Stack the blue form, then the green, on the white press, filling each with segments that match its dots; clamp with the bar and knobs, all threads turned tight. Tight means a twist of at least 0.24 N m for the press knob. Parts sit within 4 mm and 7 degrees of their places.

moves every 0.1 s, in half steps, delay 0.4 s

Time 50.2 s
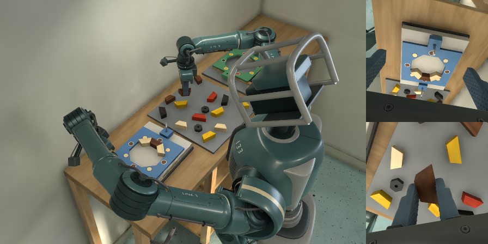C544 R501748545500600501483499599025e577693560 L441724437517596523419500559110e476666363

R416502405500452500500
R420508407501456502500
R423518412499460503500e413504436
R431534421498466501500
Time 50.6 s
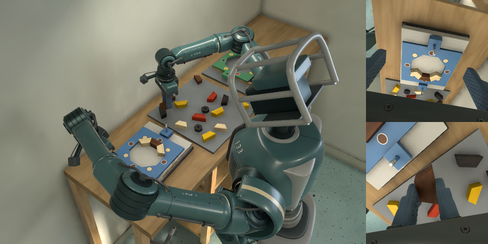C544 R483748525500600500450500586025e555689554 L441724437517596523419500559110e476666363

R438548431500474500500
R450554445501484502500
R461550457499488503500
R476538473
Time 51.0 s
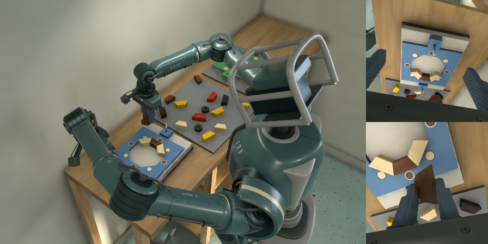C544 R466751505500600500425500566025e535690541 L441724437517596523419500559110e476666363

R489524488500496500500
R496512498
R500504500500500500500
hold
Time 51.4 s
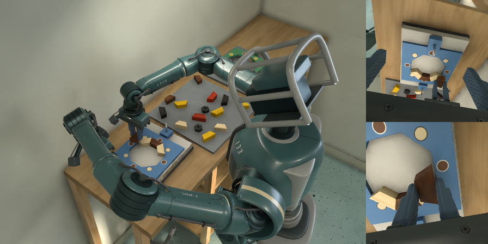C544 R456762494500600500417500556025e522696529 L441724437517596523419500559110e476666363

hold
hold
hold
R501512497
